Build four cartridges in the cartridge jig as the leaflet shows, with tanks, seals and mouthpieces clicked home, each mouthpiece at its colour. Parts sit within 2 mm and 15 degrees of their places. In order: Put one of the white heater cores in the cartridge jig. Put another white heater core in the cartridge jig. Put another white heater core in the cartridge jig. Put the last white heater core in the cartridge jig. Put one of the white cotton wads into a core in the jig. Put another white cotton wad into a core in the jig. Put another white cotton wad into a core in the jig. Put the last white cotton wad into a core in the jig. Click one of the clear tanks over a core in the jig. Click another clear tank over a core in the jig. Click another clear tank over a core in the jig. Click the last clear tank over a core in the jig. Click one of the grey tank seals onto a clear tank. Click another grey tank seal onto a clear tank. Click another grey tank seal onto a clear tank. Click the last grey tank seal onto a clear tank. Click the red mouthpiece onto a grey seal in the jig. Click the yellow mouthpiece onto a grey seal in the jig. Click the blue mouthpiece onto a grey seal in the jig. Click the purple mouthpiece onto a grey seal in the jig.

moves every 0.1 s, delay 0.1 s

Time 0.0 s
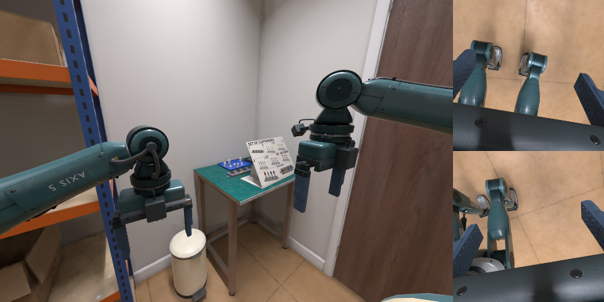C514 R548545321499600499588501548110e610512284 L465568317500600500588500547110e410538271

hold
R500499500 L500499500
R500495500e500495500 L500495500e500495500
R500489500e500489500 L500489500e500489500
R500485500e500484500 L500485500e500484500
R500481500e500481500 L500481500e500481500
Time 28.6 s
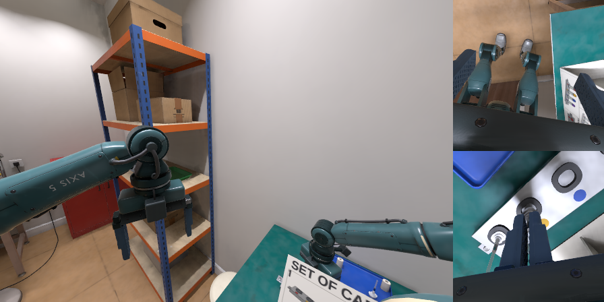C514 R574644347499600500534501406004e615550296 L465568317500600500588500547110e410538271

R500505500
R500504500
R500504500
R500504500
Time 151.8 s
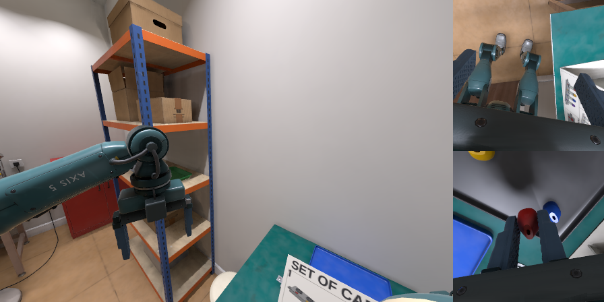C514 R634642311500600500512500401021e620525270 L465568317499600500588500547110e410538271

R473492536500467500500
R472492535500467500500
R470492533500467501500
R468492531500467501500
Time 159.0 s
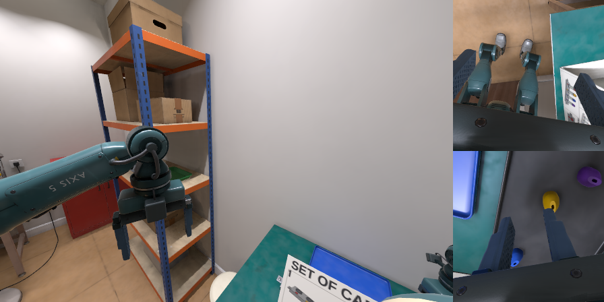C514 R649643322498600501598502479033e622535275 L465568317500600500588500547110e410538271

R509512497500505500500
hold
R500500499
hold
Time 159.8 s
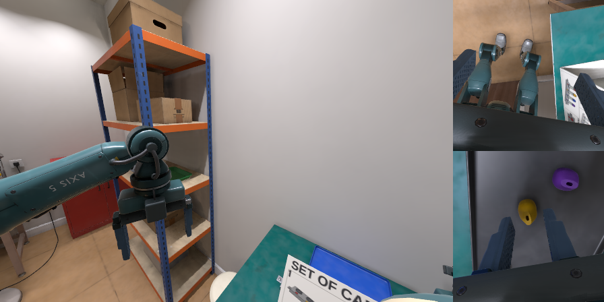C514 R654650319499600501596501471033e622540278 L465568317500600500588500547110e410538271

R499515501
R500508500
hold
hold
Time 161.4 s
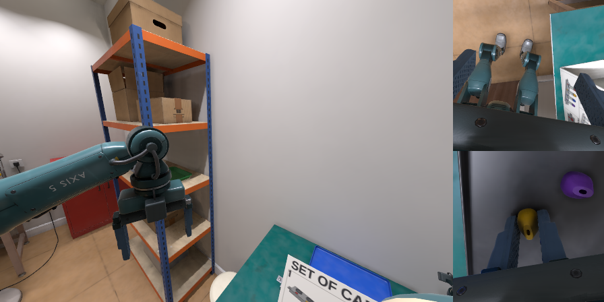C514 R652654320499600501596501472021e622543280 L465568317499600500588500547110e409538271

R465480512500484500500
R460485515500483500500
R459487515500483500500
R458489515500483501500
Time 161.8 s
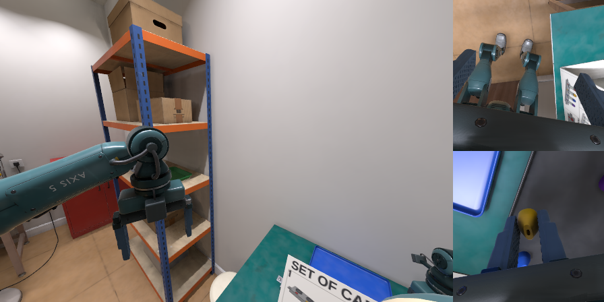C514 R639644324499600501600501494021e621534276 L465568317500600500588500547110e410538271

R458489514500484501500
R457489515500483500500
R458489515500483500500
R458490515500483501500
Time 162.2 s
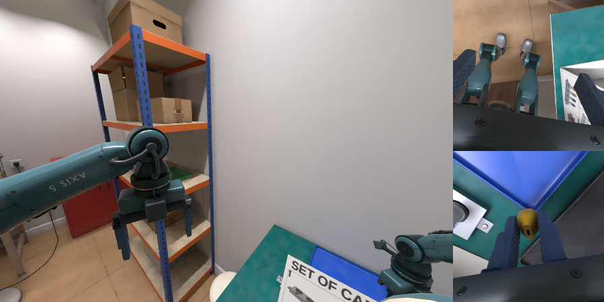C514 R620639331499600501598501520021e620531277 L465568317499600500588500547110e410538271

R457490515500483501500
R457489515500484500500
R457489515500483500500
R458489514500483500500
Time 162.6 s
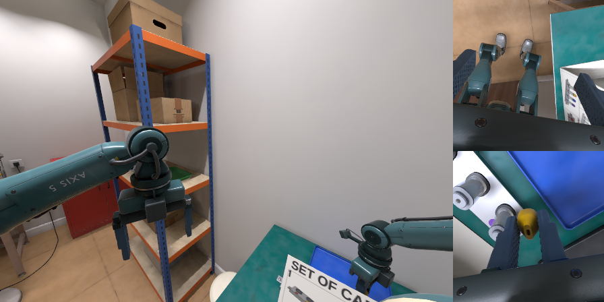C514 R601634337499600500589501545021e620533281 L465568317499600500588500547110e410538271

R458490514500483501500
R458492515500484501500
R460496514500485500500
R469505510500487500500
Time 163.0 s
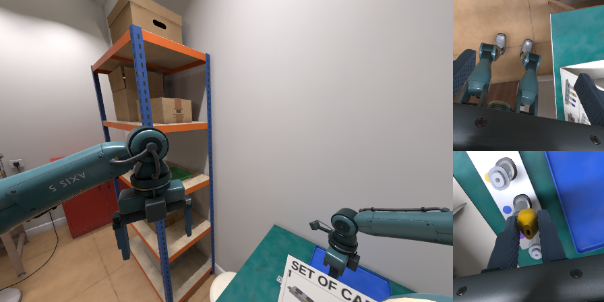C514 R582629344498600500575501566021e619539287 L465568317499600500588500547110e410538271

R481512506500491500500
R491509503500496500500
R498503501
hold
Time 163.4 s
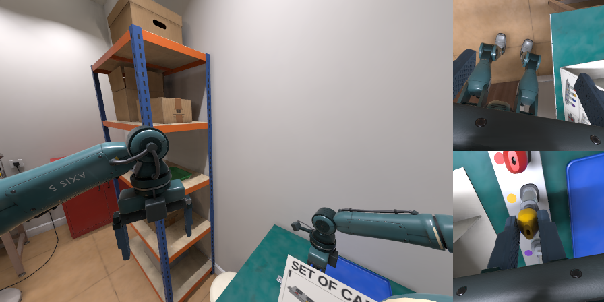C514 R572632347499600500565501576021e617546293 L465568317500600500588500547110e410538271

hold
R500502500
R500504501
R500505501
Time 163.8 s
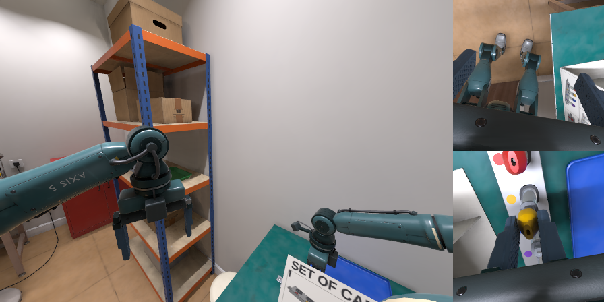C514 R573633347499600500565501576021e617547294 L465568317500600500588500547110e410538271

R500505500
R500505500
R500505500
R500507500
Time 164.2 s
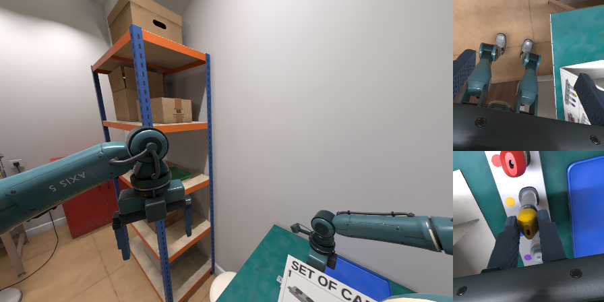C514 R573635347498600500565501576021e616548294 L465568317500600500588500547110e410538271

R500508500
R500509499
R500511499
R500510500
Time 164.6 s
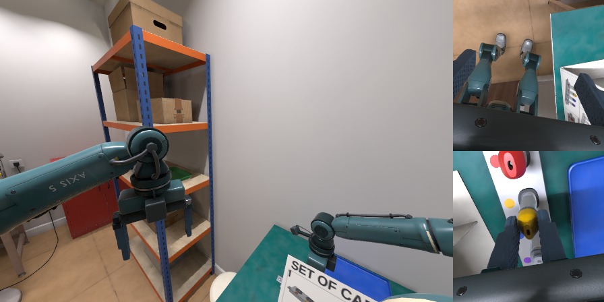C514 R573637347499600500565501576021e616548295 L465568317500600500588500547110e410538271

hold
R500502499
R500498499
R500497500
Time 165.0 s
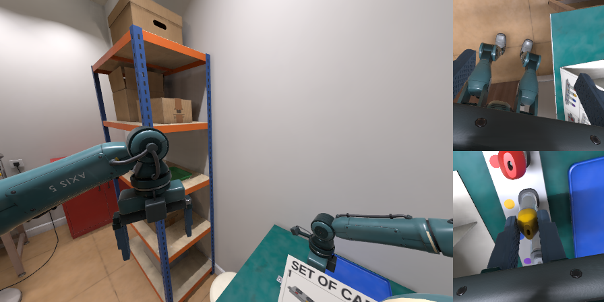C514 R573637347499600500565501576021e616548295 L465568317500600500588500547110e410538271

hold
hold
hold
R500501500
R500502500
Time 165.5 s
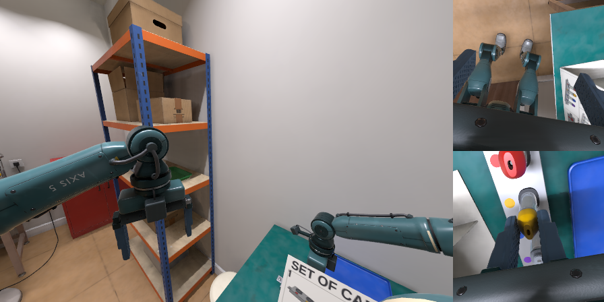C514 R573637347499600500565501576021e616548295 L465568317500600500588500547110e410538271

R500502500
hold
hold
hold
R500500500500500500515
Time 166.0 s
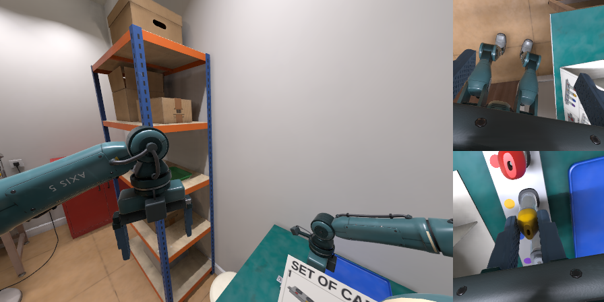C514 R573637347499600500565501576021e616548295 L465568317500600500588500547110e410538271

R500500500500500500509
hold
hold
hold
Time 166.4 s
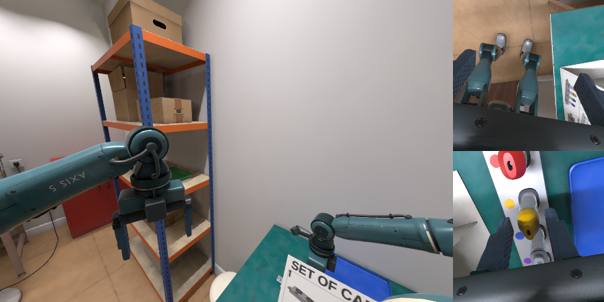C514 R573637347499600500565501576036e616548295 L465568317500600500588500547110e410538271

hold
hold
hold
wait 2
R506488495500495500500
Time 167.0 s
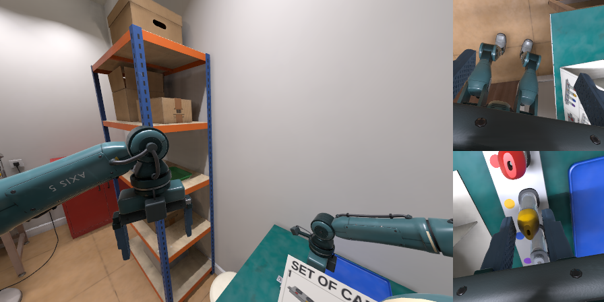C514 R573637347499600500565501576030e616548295 L465568317500600500588500547110e410538271

R514478489500490500500
R524483482500487500503e509476476
R531495475500484500500
R535502473500482500500
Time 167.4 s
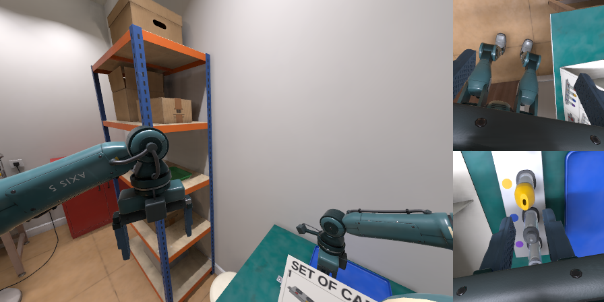C514 R579631342499600500554501584033e619541289 L465568317500600500588500547110e410538271

R536504472500482500500
R535505472500482500500
R535505472499482499500
R535505472500482499500
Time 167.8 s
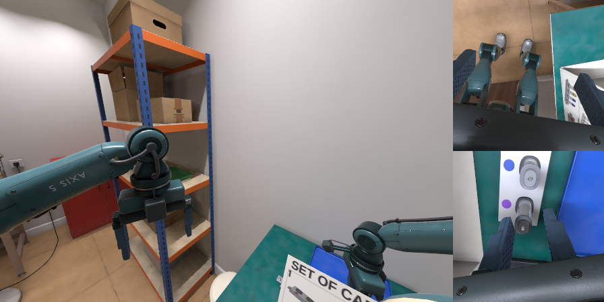C514 R594633330499600500529500596033e620530277 L465568317500600500588500547110e410538271

R535506472500482500500e500488479
R535506473500481500500e501492479
R535506473500481500500
R535506472500482500500
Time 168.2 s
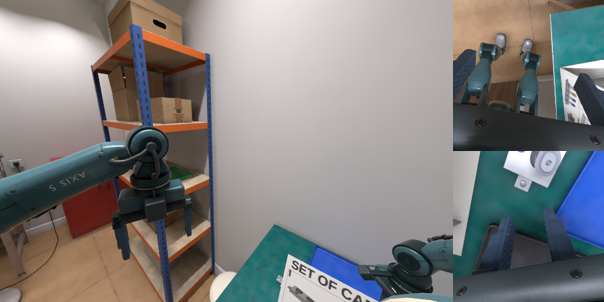C514 R610635318499600500502500600033e620524268 L465568317500600500588500547110e410538271

R534508473500482499500
R532513475500482499500
R529518477500482500500
R521522484500485500500
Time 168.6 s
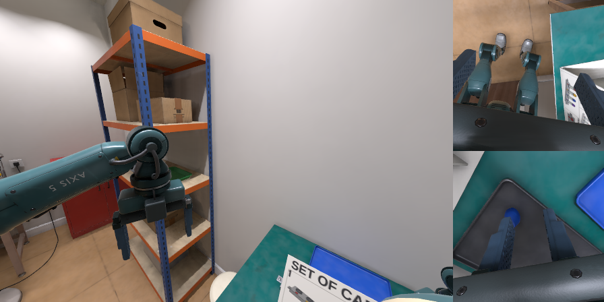C514 R625639306500600501475499597033e621524261 L465568317500600500588500547110e410538271

R511523492500489500500
R504515497500494500500
hold
R500500500500499499500
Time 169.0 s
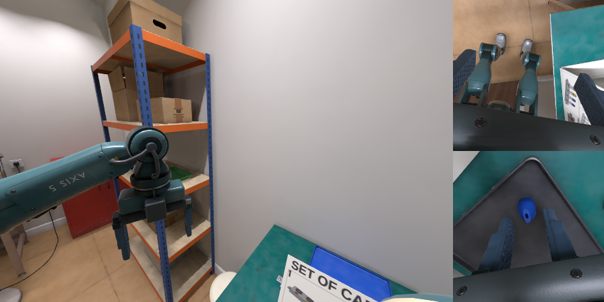C514 R631648302499600501459499591033e622530261 L465568317500600500588500547110e409538271

hold
hold
R499509499500501500500
R499518499499502500500
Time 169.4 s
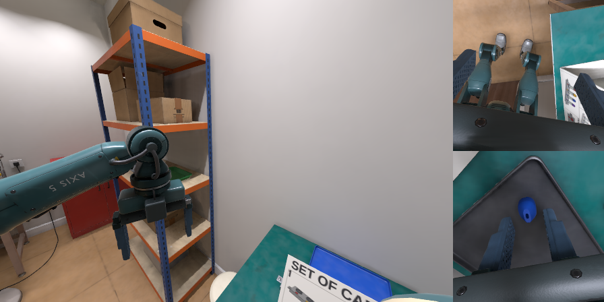C514 R631648302500600501458499591033e622530262 L465568317500600500588500547110e410538271

R499519500
R499515500
R500508499
hold
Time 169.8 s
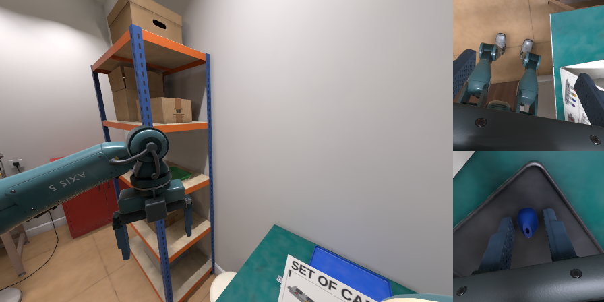C514 R631655301500600500459500591033e623534267 L465568317500600500588500547110e410538271

hold
R500500500500500500467
hold
hold
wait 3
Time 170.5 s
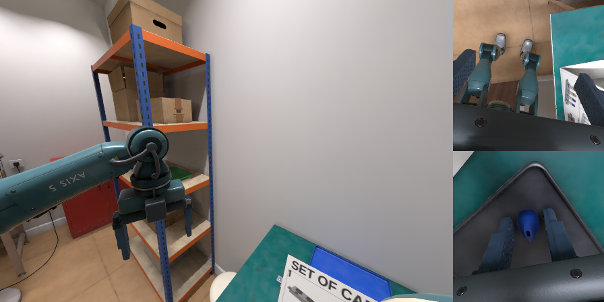C514 R631656301500600500459500591029e623534267 L465568317500600500588500547110e410538271

hold
hold
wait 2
R497483502500505500500
R492467506500512500500
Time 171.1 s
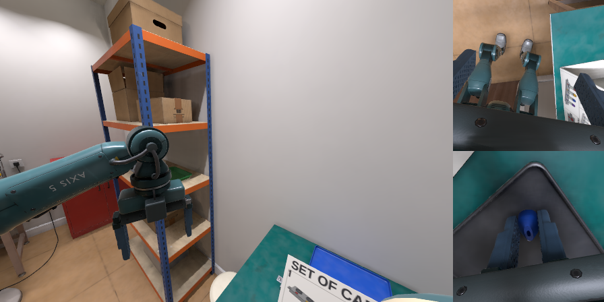C514 R631656301500600500459500591021e623534267 L465568317500600500588500547110e410538271

R482465514500518500500
R471470523500522500500
R465477528500524500500
R462483530500525500500
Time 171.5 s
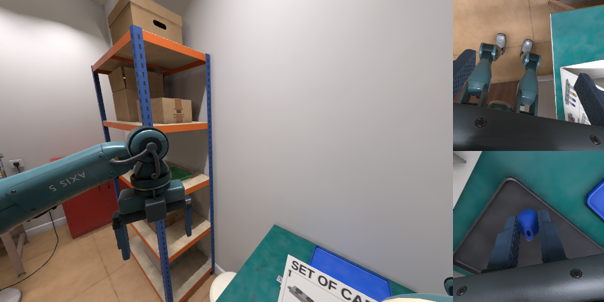C514 R623642307500600500484500599021e621525265 L465568317500600500588500547110e410538271

R460485531500525501500
R460485531500525501500e500507513
R461486531500525500500
R461487531500525500500
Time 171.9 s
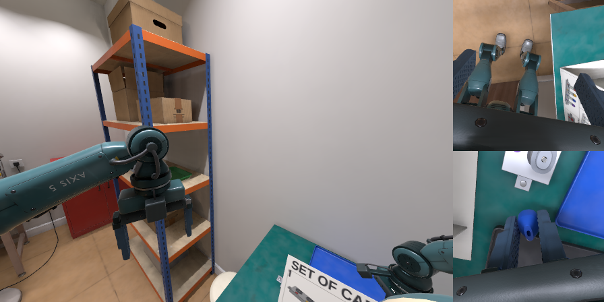C514 R606634320500600500521501598021e620524271 L465568317499600500588500547110e410538271

R461489530500524501500
R463493528500523501500
R472502521500519500500
R482510514501513500500
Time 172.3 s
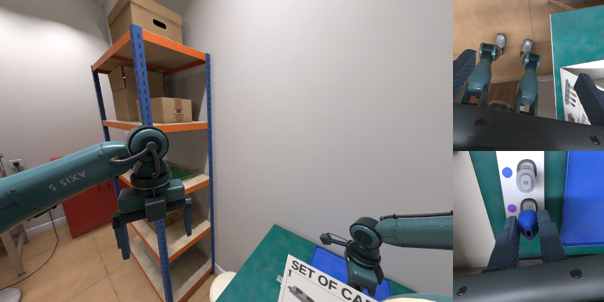C514 R589629333499600499555501584021e620531280 L465568317500600500588500547110e410537271

R492509507501507501500
R498503502
R500500500500500500500
hold
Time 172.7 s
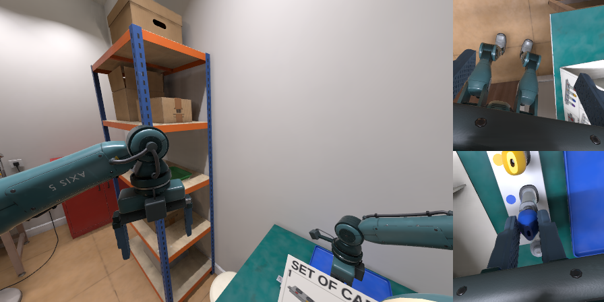C514 R584632337499600500565501576021e619536285 L465568317500600500588500547110e410538271

R500501500
R500504500
R500506500500499499500
R500507501
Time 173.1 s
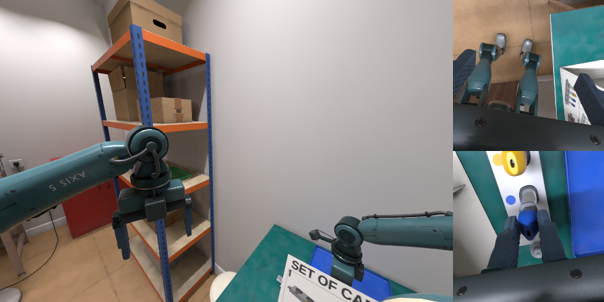C514 R584633337499600500565501576021e619536285 L465568317500600500588500547110e410538271

R500507500
R500507500
R500507500
R500509500
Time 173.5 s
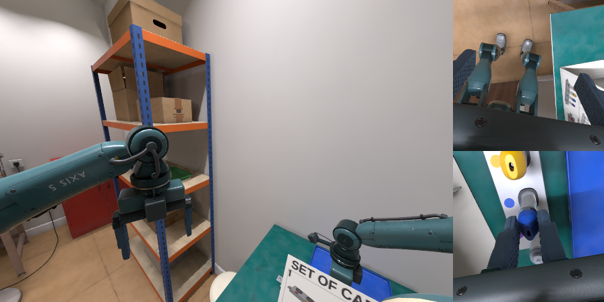C514 R584636338500600500564500577021e619538287 L465568317500600500588500547110e410538271

R500511500
R500510499
R500507499
R500502499
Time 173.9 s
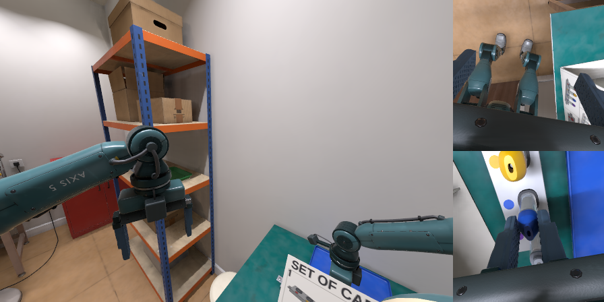C514 R584637338500600500564500577021e619539288 L465568317500600500588500547110e410538271

R500497500
R500497500
hold
hold
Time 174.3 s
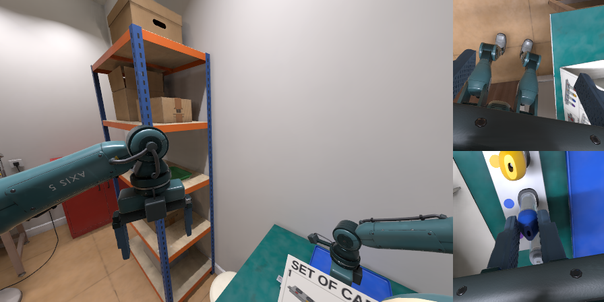C514 R584636337500600500564500577021e619538287 L465568317500600500588500547110e410538271

R500499500
hold
R500501500
R500503500
hold
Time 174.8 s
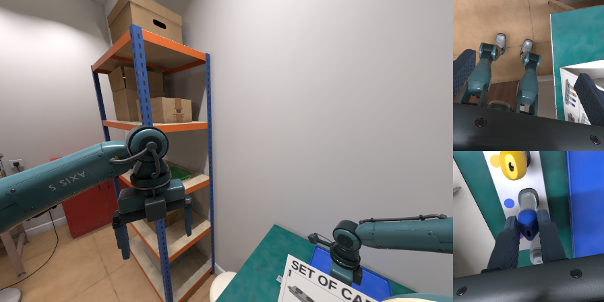C514 R584637337500600500564500577021e619538287 L465568317500600500588500547110e410538271

hold
hold
R500500500500500500514
R500500500500500500508
hold
